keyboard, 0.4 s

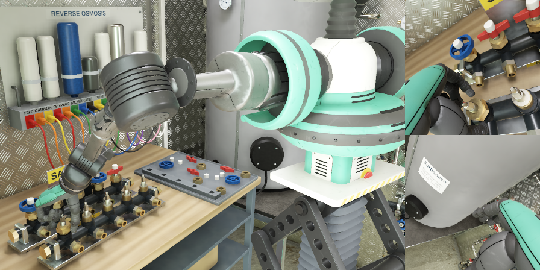R 449 111 1271, 0 100 -1, -13 1 99, 96, tips 15 -12 123, 21 106 124, 4 106 125, -13 107 122, -28 104 102. L -337 511 802, 0 100 0, 94 0 -33, 29, tips 16 -17 124, 15 -77 125, 6 -44 78, -10 -40 66, -21 -39 60. Base. Camera 597, 0 32 95, 100 -1 0

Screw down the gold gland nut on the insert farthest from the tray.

L> r1 q46 middle 0 1 -2
